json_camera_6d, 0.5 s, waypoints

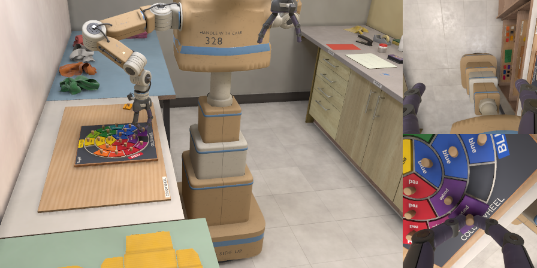R -250 -25 1709, -3 87 50, 68 -35 64, 6, tips 0 -12 145, 0 11 146. L 281 -340 1416, -3 87 49, -98 6 -17, 126, tips 0 75 146, 0 -74 147. Base. Camera 897, 3 -87 -49
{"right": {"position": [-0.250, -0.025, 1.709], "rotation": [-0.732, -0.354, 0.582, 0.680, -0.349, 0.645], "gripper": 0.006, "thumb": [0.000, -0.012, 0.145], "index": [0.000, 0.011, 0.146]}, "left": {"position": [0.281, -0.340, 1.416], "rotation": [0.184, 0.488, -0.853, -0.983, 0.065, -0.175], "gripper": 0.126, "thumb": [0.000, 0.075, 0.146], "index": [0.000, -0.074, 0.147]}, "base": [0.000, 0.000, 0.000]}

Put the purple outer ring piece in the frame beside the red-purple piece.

{"right": {"position": [-0.248, -0.011, 1.711], "rotation": [-0.749, -0.341, 0.568, 0.662, -0.353, 0.661], "gripper": 0.000, "thumb": [0.000, 0.003, 0.139], "index": [0.000, -0.011, 0.135]}, "left": {"position": [0.281, -0.341, 1.416], "rotation": [0.184, 0.489, -0.853, -0.983, 0.064, -0.175], "gripper": 0.126, "thumb": [0.000, 0.075, 0.146], "index": [0.000, -0.074, 0.147]}, "base": [0.000, 0.000, 0.000]}
